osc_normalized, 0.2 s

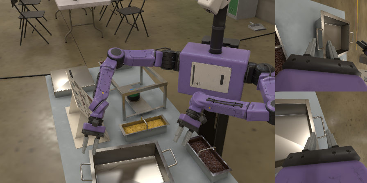R 676 -411 177, 64 4 -77, 49 -79 37, 36. L 458 -52 175, 68 -21 -71, 30 -80 52, 36. Base. Camera 1486 191 1092, -78 -34 -52, -39 92 -2

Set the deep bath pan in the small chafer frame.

[0.045, -0.026, -0.061, -0.018, -0.023, 0.038, 0.24, 0.001, -0.034, -0.096, -0.051, 0.039, 0.143, 0.24, 0.000, 0.000, 0.000]
